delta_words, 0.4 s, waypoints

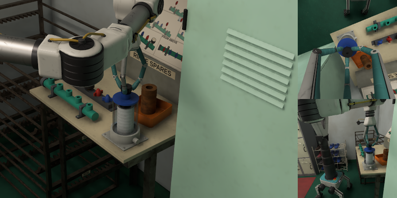R -37 756 1359, 0 100 0, 14 0 99, 30, tips 0 -22 199, 18 11 199, -19 10 199. Base. Camera 951, 2 50 86, 100 -5 0

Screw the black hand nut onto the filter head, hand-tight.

R left 1 up 1 ccw 17 open 3t500499500i501501500m499501500 B500500500
